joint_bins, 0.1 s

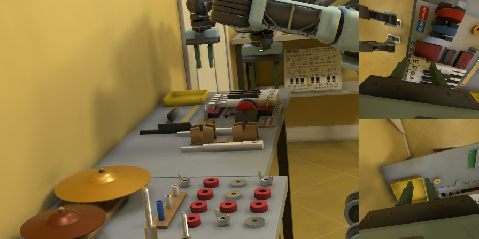R joints 139 38 -104 80 -77 88 -51, 606 -260 106, 1 0 -100, -100 0 -1, 32. L joints 142 17 -99 119 -76 78 10, 370 16 83, 1 0 -100, 100 1 1, 57. Torso joints 316. Base. Camera 146 1732 468, 27 -93 -26, -96 -25 -11

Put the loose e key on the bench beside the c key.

128 128 128 128 128 128 128 73 125 127 125 129 123 126 130 131 128 128 128 128
